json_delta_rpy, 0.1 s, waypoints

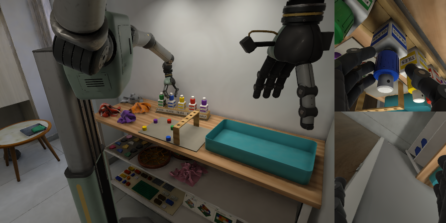R 516 -383 511, 0 0 -100, 0 100 0, 126, tips 0 -75 145, 23 74 147, 0 74 147, -23 74 147. L 300 725 143, 11 -37 -92, 95 32 -2, 43, tips 0 31 145, 23 -29 146, 0 -30 146, -23 -29 146. Base. Camera 289 -753 670, -2 91 -41, 100 0 -5

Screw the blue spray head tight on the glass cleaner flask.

{"right": {"position": {"x": -0.2, "y": 0.1, "z": 0.1}, "rotation": {"roll": 0.1, "pitch": -0.1, "yaw": 0.0}}, "left": {"position": {"x": -0.5, "y": -0.4, "z": -0.9}, "rotation": {"roll": 4.5, "pitch": 1.1, "yaw": 0.0}, "thumb": {"thumb_x": 0.0, "thumb_y": -0.1, "thumb_z": 0.1}, "index": {"index_x": 0.0, "index_y": -0.1, "index_z": -0.1}, "middle": {"middle_x": 0.0, "middle_y": 0.1, "middle_z": 0.0}, "ring": {"ring_x": 0.0, "ring_y": 0.6, "ring_z": -0.1}}, "base": {"forward": 0.0, "left": 0.1, "turn_left": -0.1}}
